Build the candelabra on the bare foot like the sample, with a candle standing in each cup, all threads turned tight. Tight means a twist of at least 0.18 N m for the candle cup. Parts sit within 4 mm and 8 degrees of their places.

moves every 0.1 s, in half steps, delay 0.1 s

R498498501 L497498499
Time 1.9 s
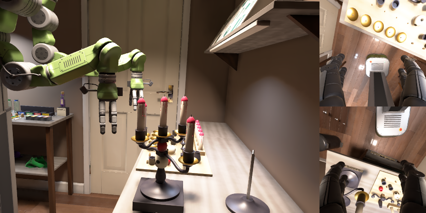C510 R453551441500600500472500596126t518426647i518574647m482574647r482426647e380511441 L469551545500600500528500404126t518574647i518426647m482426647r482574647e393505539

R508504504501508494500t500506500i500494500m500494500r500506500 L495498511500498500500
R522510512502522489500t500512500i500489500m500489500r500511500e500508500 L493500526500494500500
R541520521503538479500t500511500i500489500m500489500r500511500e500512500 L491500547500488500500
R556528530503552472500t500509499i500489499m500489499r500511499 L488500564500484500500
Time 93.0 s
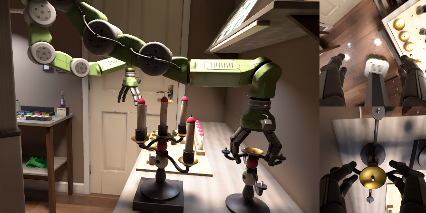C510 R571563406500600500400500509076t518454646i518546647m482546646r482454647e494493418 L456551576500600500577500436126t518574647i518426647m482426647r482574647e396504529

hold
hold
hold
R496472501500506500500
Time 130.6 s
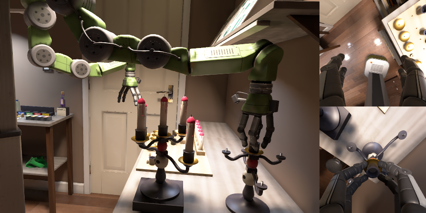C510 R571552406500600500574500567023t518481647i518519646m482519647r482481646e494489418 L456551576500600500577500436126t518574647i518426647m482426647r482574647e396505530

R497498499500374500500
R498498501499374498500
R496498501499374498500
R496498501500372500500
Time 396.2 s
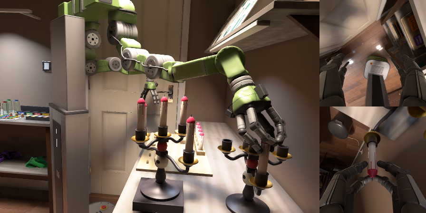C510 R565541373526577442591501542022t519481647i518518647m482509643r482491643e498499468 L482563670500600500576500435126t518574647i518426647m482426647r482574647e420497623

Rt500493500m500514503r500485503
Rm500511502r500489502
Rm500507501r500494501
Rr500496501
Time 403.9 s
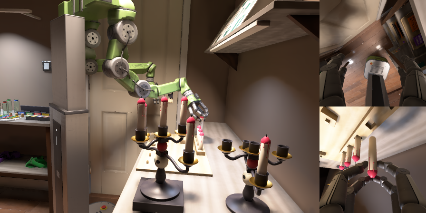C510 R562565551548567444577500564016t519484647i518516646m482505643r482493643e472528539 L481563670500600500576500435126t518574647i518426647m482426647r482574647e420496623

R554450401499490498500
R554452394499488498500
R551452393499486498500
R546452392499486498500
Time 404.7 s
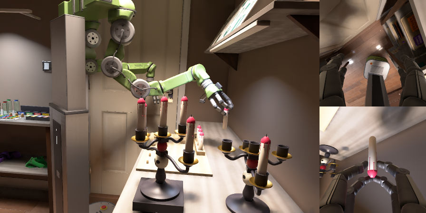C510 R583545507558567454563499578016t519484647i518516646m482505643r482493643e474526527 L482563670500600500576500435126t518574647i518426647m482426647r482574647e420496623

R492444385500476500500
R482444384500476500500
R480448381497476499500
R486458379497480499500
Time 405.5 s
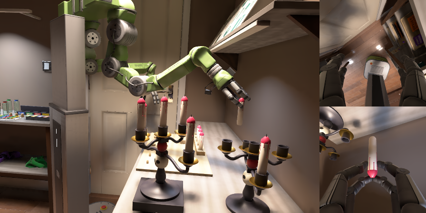C510 R582528459568567471540499592016t519484647i518516646m482505643r482493643e477521510 L482563670500600500576500435126t518574647i518426647m482426647r482574647e420496623

R512484374
R514488375499496498500
R517490378
R517494378498498501500
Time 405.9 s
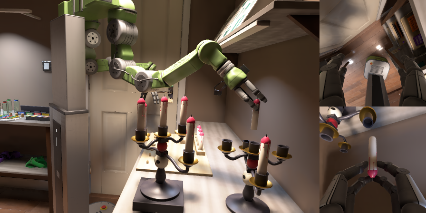C510 R586526433570567474535499594016t519484647i518516646m482505643r482493643e486514496 L482563670500600500576500435126t518574647i518426647m482426647r482574647e420496623

R519494381498498501500
R518494394
R515496411
R511498434
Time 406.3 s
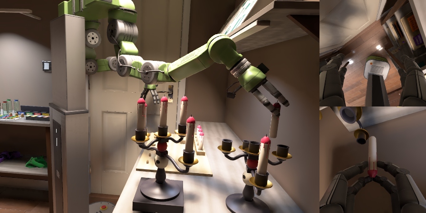C510 R590525409570567475534499594016t519484647i518516646m482505643r482493643e493504480 L482563669500600500576500435126t518574647i518426647m482426647r482574647e420496623

R508496454
R504498478
hold
hold
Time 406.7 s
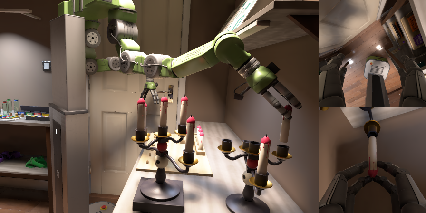C510 R592525401570567475534500594016t519484647i518516646m482505643r482493643e497498473 L482563670500600500576500435126t518574647i518426647m482426647r482574647e420496623

hold
hold
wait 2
R497498502
hold
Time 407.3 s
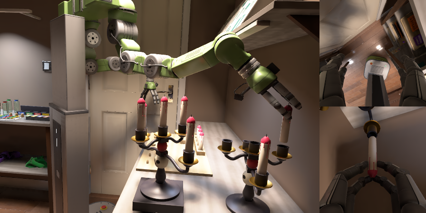C510 R592525401570567474534500594016t519484647i518516646m482505643r482493643e497498473 L482563670500600500576500435126t518574647i518426647m482426647r482574647e420496623

hold
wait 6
R496496501
hold
R496496501
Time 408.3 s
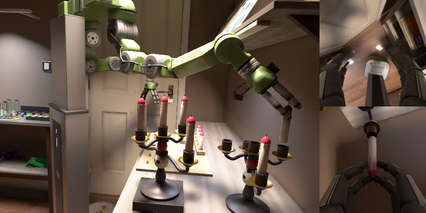C510 R592525401570567474534500594016t519484647i518516646m482505643r482493643e497498473 L482563670500600500576500435126t518574647i518426647m482426647r482574647e420496623

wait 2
R498504501498498501500
R500510500498498504500
R500512500
R497512499
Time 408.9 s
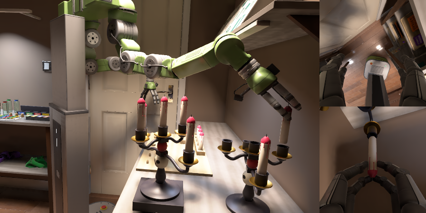C510 R592526401569567475534501594016t519484647i518516646m482505643r482493643e497498473 L482563670500600500576500435126t518574647i518426647m482426647r482574647e420496623

R496512501
R496514501
R497516502
R497518502t500510496i500488496m500496498r500504498
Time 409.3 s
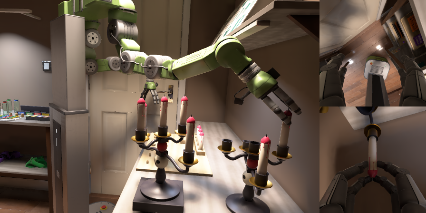C510 R592529401569568474534501594016t519484647i518516646m482505643r482493643e497499473 L482563670500600500576500435126t518574647i518426647m482426647r482574647e420496623

R498512501t500503499i500496499m500499500r500502500
R497508499t500499500i500501500m500501500r500499500
Rt500498500m500501500
Rt500498500i500501500m500502500r500498500
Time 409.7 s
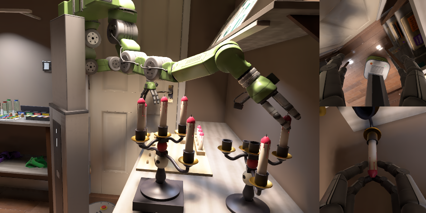C510 R592532401569568475534501594018t519483647i518517647m482506643r482493643e497500473 L482563670500600500576500435126t518574647i518426647m482426647r482574647e420496623

Rt500498500i500502500m500502500r500497500
Rt500495500i500506500m500508501r500492501
Rt500491500i500509500m500515503r500486503
Rt500493500m500515503r500486503
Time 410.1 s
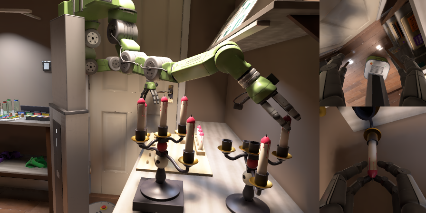C510 R592532401569568474534501594022t519481647i518518647m482508643r482490643e497500473 L482563670500600500576500435126t518574647i518426647m482426647r482574647e420496623

Rm500512502r500489502
Rm500507501
Rr500496501
hold
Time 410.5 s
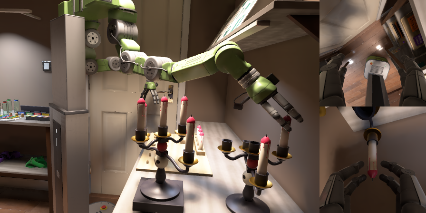C510 R592532401569568474534501594038t519473647i518527647m482525646r482475646e497500473 L482563670500600500576500435126t518574647i518426647m482426647r482574647e420496623

R494496502
R477486508500502500500m500501500
R455476516
R436472526500504500500
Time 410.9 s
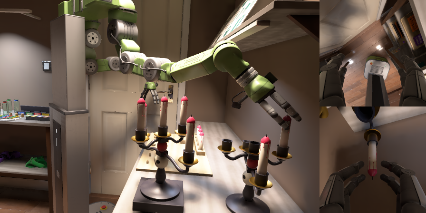C510 R591532401569568474534501594038t519473647i518527647m482526646r482473647e496501474 L482563670500600500576500435126t518574647i518426647m482426647r482574647e420496623

R429476538500508500500t500499500i500501500m500501500r500499500
R441492566501512502500
R461510596501514502500m500501500
R484524619502516503500i500501500m500501500r500499500
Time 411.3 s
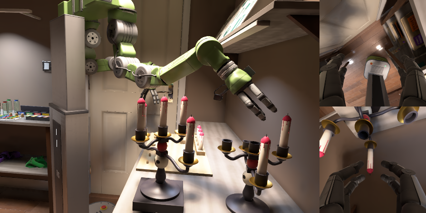C510 R577528412566568469540502591039t519472647i518528647m482527646r482473647e487509483 L481562670500600500576500435126t518574647i518426647m482426647r482574647e420496623

R499530628504518502500t500499500m500501500r500499500
R511534630504520502500m500501500
R512538629502520503500i500501500m500501500r500499500
R509536629502518503500m500501500
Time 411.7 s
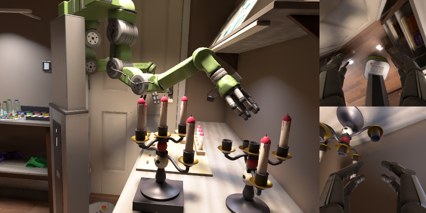C510 R577533434562570463551501586041t519472647i518528647m482528646r482472647e481518500 L482563670500600500576500435126t518574647i518426647m482426647r482574647e420496623

R504536628504518502500t500499500i500501500m500501500r500499500
R497534628504518502500
R491536629504518502500i500501500m500501500r500499500
R483534629503518501500
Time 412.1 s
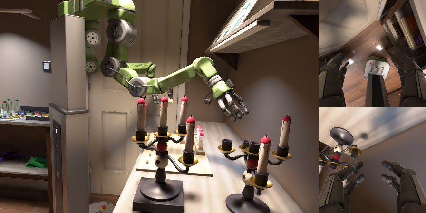C510 R578542463554572456563501578042t519471647i518529647m482529646r482471647e476522513 L482563670500600500576500435126t518574647i518426647m482426647r482574647e420496623

R480534627503518501500
R473532624504518502500
R468530625504518502500t500499500i500501500m500501500r500499500
R463530624504520502500
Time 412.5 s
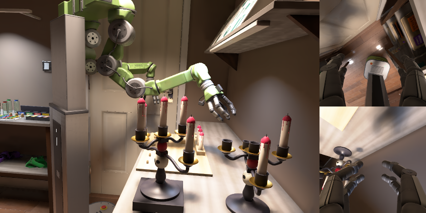C510 R573549489547573450573500569043t519470647i518530647m482529646r482471647e470525521 L482563670500600500576500435126t518574647i518426647m482426647r482574647e420496623

R462532622504520502500
R458532620504518502500
R456532621505518504500m500501500r500499500
R456536621505518504500
